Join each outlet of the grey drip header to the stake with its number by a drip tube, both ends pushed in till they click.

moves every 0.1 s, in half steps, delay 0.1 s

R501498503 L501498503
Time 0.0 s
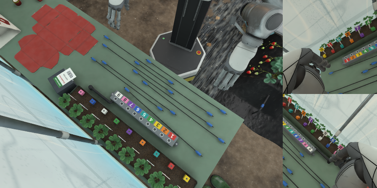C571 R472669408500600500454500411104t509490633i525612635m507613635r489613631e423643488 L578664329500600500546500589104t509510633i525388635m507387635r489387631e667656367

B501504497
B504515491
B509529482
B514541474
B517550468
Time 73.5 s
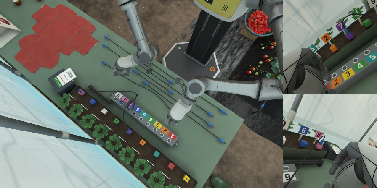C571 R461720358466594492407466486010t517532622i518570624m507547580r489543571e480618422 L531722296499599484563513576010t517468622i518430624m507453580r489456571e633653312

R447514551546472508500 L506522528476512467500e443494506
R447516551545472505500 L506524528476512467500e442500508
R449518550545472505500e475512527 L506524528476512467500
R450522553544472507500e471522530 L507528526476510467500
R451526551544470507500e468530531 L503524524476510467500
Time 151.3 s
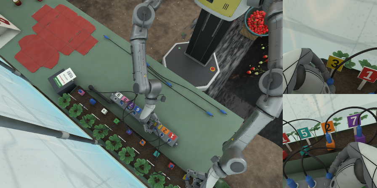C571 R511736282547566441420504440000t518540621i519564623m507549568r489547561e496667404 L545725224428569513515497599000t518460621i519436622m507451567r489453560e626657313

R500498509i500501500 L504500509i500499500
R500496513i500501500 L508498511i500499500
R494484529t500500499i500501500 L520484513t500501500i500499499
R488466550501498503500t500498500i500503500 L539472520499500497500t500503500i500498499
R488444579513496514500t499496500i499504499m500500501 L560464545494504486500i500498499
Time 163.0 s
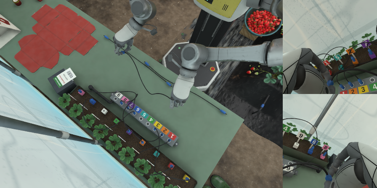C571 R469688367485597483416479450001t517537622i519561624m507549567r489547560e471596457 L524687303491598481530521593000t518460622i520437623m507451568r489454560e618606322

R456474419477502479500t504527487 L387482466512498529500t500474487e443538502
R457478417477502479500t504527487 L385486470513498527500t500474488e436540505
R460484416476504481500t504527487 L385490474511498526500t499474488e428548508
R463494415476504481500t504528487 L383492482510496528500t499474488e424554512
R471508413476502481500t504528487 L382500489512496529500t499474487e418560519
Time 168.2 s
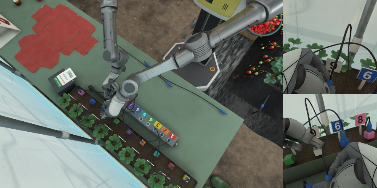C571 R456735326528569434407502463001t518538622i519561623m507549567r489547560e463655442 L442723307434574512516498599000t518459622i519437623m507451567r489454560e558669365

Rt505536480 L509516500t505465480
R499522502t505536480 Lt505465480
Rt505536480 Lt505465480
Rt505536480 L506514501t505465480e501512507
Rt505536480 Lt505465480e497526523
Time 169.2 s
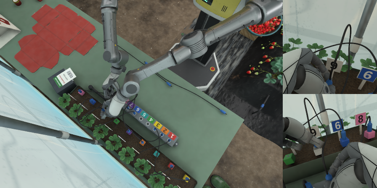C571 R456735326528569434407502463001t518538622i519561623m507549567r489547560e463656442 L442723307434574512516498599000t518459622i520436623m507451567r489454560e555677373

R499522502t505536480e501518498 Lt505466480e494520511
Rt505536480 Lt505466480
Rt505536480e503514495 L507516499t505466480e499510502
Rt505536480 Lt505466480e501506498
Rt505536480 Lt505466480
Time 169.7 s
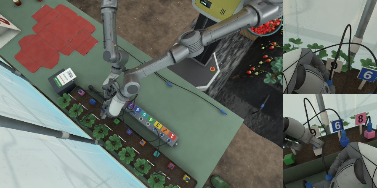C571 R456735326528569434407502463001t518538622i519561623m507549567r489547560e463657442 L442723307434574512516498599000t518459622i520436623m507451567r489454560e554680376

Rt505536480 Lt505466480
Rt505536480 Lt505466480
Rt505536480 Lt505466480
Rt505536480 L504514500503500495500t505466480
R497522501498502499500t505536480 L504514500506500489500t505466480
R497524501t505536480 L504516500507498490500t505466480
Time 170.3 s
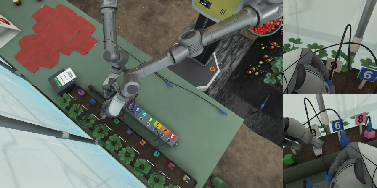C571 R456735326528569433407502463001t518538622i519561623m507549567r489547560e462658443 L442723307435575513516497599000t518459622i520436623m507451567r489454560e555677372

R496530503501500498500t505536480 L506522501505498494500t505466480e520464443
R497536501t505536480 L511528501t505466480e516478461
R497538501t505536480 L512536502t505466480e511496479
R498540504t505536480 L512532504t505466480e507504486
R498546504t505536480 Lt505466480e504510493
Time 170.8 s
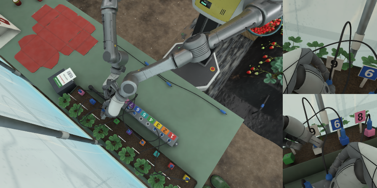C571 R456737326529568432407503463001t518538622i520561622m507549567r489547560e463659443 L442724307437576513515495599000t518458621i520435623m507451567r489454560e557670363

R498548504t505536481 Lt504467480
Rt505536481i507467476 Lt504467480
Rt504535481 Lt504467481
Rt504535481 Lt504468481
Rt505535481 Lt504468480
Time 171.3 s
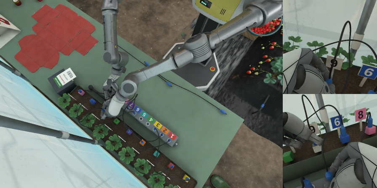C571 R456739325529568433407503463001t518538621i520561622m507549567r489547560e463660442 L442724307437577514515495599000t518457621i520434623m507451567r489454560e558670362

Rt504532484i506470480m500500501r500499501 L510532498t503471483i505532479m500500501r500500501
R496534507t502518493i503483491m500499505r500498504 L513530497t501486493i503520491m500501505r500502504
R495534509t499500500i499501500m500497509r500498506 L514530498t499504499i500503499m500502511r500501506
Rt499494502i498509502m499499508r501497508 Lt498510501i499496501m500500508r500503508
R494528520t499494502i499510502m500500504r500498509 L517512502t498510502i499495501r500501507e520482461
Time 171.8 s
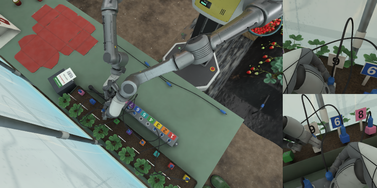C571 R456739325529568433407503463001t518538620i519563621m507546576r489544567e463660442 L444727306438577514514494599001t518462621i519436621m507453577r489456567e559668359

R490514537t498492504i498510503m500500502r500499507 L529496506t498510502i498492503m500500502e540452431
R488492562508498506500t498491504i498509503m500500502r500500505 L552486513499504493500t499505501i498493503m500501503e559428411
R493464584517494515500t498491503m500500503r500500501 L573470529495508484500t500501500m500500502
R501440598527490523500i499505502r500500498 L587462545489512474500t500498500i500501500m500500502
R510426602535488527500t500500499i500498500 L595464556483516464500m500500501
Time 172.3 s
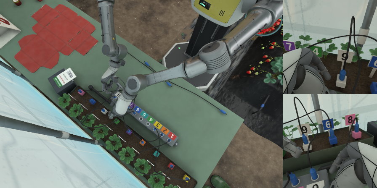C571 R453733342524578442408499460016t516528623i517574625m507547579r489543573e458647455 L457723311447584512518497598013t516470622i517428625m507453580r489456571e572648340

R509438604541486530500t501503499i501496499 L594478558481518459500i500502499
R499458607543486531500t501504499 L591492554482518457500
R488476611543486531500i500498499e513422531 L588502552481518454500
R482486612543486529500 L588504552479518453500i500501500
R480494613543488529500i500499500 L588506552478518455500e488446532
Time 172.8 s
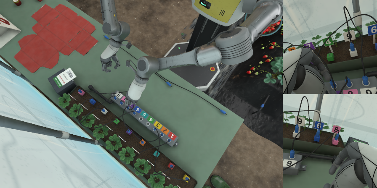C571 R451723371505597476415491448011t517532622i518570624m507547580r489543572e461623466 L481721325483598500534506594011t516469623i518430624m507453580r489456571e577627341

R478502612543488531500 L591510551480518456500e485450537
R476508611543486531500 L591512551481516454500
R473514610544486532500e498496530 L590516549479516453500
R473520610544488532500e492510532 L589520550478518455500
R473526610543488531500e490524528 L590524549478518455500
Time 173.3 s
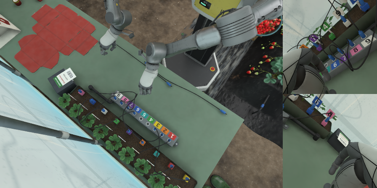C571 R443726402478597512425491435010t517532622i518570624m507547580r489543572e462619476 L506725337519596480551507586011t517469623i518430624m507453580r489456571e573616351

R474530608543488531500e489526521 L588530548478516455500
R476536607543486534500e486536518 L586538547479516453500e467532521
R477546605542488533500e487540504 L582548547480516456500e476568490
R480558600541488530500e485554503 L581558544481516459500e480596474
R484552579531490523500e486554502 L568554535485512468500e489592474
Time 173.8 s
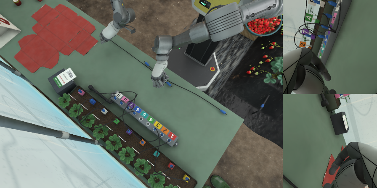C571 R435736431451577541435498424010t517532622i518570624m507547580r489543572e458628481 L528735347548577458565501576011t517469623i518430624m507453580r489456571e566626354

R492538554518494514500 L544538523491506482500e498576474
R498520530508498506500 L523520512497502492500e505550478
L511508506499500497500
R504500502
L504500502
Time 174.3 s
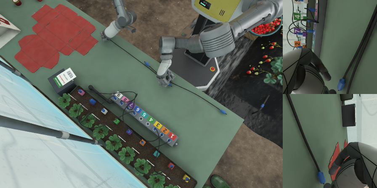C571 R433742439445570546437501422010t517532622i518570624m507547580r489543572e457633482 L534740350553571453567498574011t517469623i518430624m507453580r489456571e566636350

hold
hold
hold
L505500498
hold
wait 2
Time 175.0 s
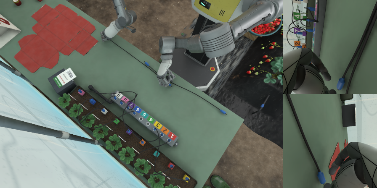C571 R433742439445570546437501423010t517532622i518570624m507547580r489543572e457633482 L535741350553571453567498574011t517469623i518430624m507453580r489456571e566636350

R503498499497500501500 L503506506499504502500e501514494
R502498496 L503514511498508504500e499528493
L503520508498506504500e500536491
L504522502e504536488
R503496499 L502514501e501528494
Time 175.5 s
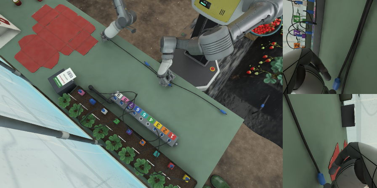C571 R433742438445571545437500423010t517532622i518570624m507547580r489543572e457633481 L535744352551571451570500572011t517469623i518430624m507453580r489456571e567642348

R503498499
R503508499 L504498502
R504518502
R502518501 L504498500
R502516501 L504500502
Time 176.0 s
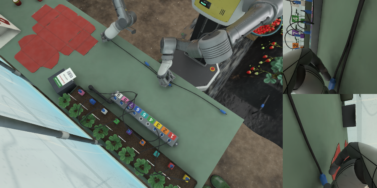C571 R433745438445570545437500423010t517532622i518570624m507547580r489543572e456635479 L535745352550571451570500572011t517469623i518430624m507453580r489456571e567644347

R503512499 L505506503
R504508502 L507512504
L505510503
hold
L502504501500500500500
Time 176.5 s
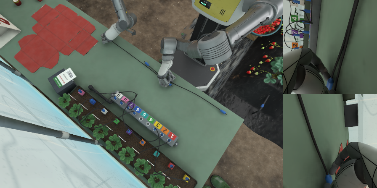C571 R433747438445570545437499423010t517532622i518570624m507547580r489543572e456637478 L536747352550571451570500572011t517468623i518430624m507453580r489456571e566645347

hold
Rt500502500i500498500 Lt500498500i500502500
Rt501505500i501495500 L502502501t501495500i501505500
R502500501
Rt501505500i501495500 Lt501494500i501505500
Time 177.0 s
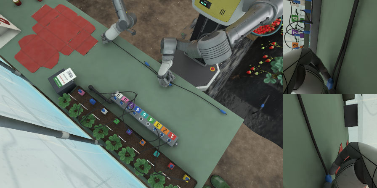C571 R433747438445571544437499423006t517536622i518569624m507547580r489543572e456637478 L535747352550571450570501572007t517465623i518431624m507453580r489456571e566645348

Rt501505500i501494500 L504502502t501494500i501506500
Rt501505500 Lt501494500
Rt501505500i501494499 Lt501494500i501506500
R503504504t500502499i501496498 Lt501497499i501504498
Rt500504498i501493497m500500498r500501498 Lt501494498i502508497m500500498r500500498
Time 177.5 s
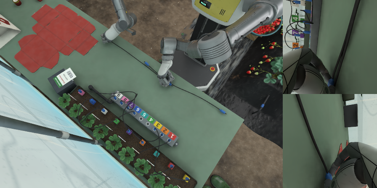C571 R433746438445571544437499423000t518540623i518567625m507547580r489543572e456637478 L535746352550571450570501572001t518460623i518433625m507453580r489456571e566645348

Rt501507497i502491496m500500496r500500497 Lt501491496i502511495m500500496r500500497
R504502502t501507497r500500497 Lt501490496r500500497
R505492503t500507497m500500497r500500497 L503494504t501490497m500500497r500500497
R506480501t500506498m500500497r500500497 L501482503t501490497m500500497r500500497
R505466498t500505498m500500497r500500497 L500466504t501492497m500500497r500500497
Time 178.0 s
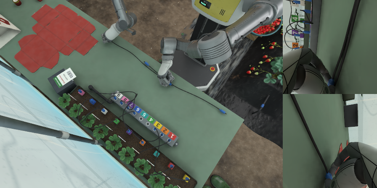C571 R433745438445571545437500423000t518541622i519566624m507547574r489544567e457636479 L535745352550571451570500572000t518460623i519435624m507453575r489456566e567644347

R508458497t500503499i500495498m500500497r500501497 L500460504t501494498i501506498m500500497r500499497
R507470499t500502499i500496498m500500497r500501497 L501470503t501495498m500500497r500499497
Rt500503499m500501498r500501498
Rm500501500r500501500 Lr500499500
L500500500r500500501
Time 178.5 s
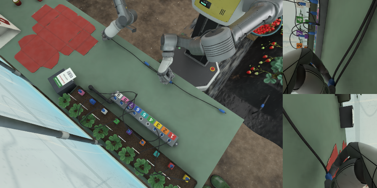C571 R434740437445571545437500423001t518540622i518565624m507548571r489545563e457632482 L535740353550571451570500572000t518460623i518435624m507453571r489455563e568640347

hold
hold
hold
R512482499497502501500 L513484500499498502500
R524466497496502503500 L525468499496496503500m500500501
R548454493493504505500 L548456498493494505500e515464492
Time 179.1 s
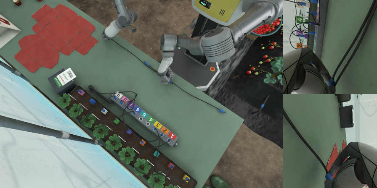C571 R435738437445571544436499423001t518540622i518565624m507548571r489545564e458630482 L536738353550571451569501572000t518460623i518435624m507453571r489455564e569637346

R569450488489506508500 L572452496490490511500e520458492
R583464487486508509500t501505499 L586466495489486512500t501494498e510452507
R591482486486508511500i501495498r500500499 L593482494487484511500t501493497i501507497e503468508
R591506486486508511500t501506498i501494498m500500498r500500498 L590504495487486511500i501508497m500499498r500499499e490490515
R589528485488508510500t500507498i501493498r500501498e505562381 L589526494488486510500t501492497r500499498e479510519
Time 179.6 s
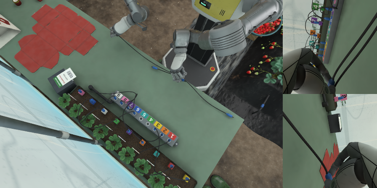C571 R455729434442572539433485428000t518540622i518566624m507548571r489545563e458634470 L556730352548571449561515578000t518460623i518435624m507453572r489455564e571628347

R578550489489506508500i501492497m500501497r500501498e522570361 L579548496489488508500t501491497i502509496m500499497r500499498e477542510
R564562490492504507500t501508497e534568360 L565560495490490506500t501490496i502510496r500499498
R542552493495504504500t501508497e532550399 L544552498t501491497i502509497e493568487
R524534497499502502500t501507497r500500499e520530443 L524534501t501494498i501506498e505550482
R509522500e514516469 L511524501500498500500m500500501r500501501
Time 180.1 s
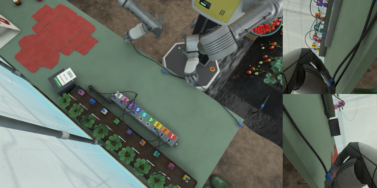C571 R470742430440571536431476432000t518541622i518565624m507549568r489546561e463648441 L572742350547571447554524581001t518460623i519435625m507452569r489453561e568642346

R502520501t500506498i501494497e510506476 L501520498m500501502r500501502
R499516497t501504499i501496499e511504479 L499518497m500501503r500501502
R500514496t500503499i500497499m500499502r500500502e509504482 L499516497r500501502
R500510496m500499503r500499503e506504489 L499512497
R501508498i501496498 L501508498
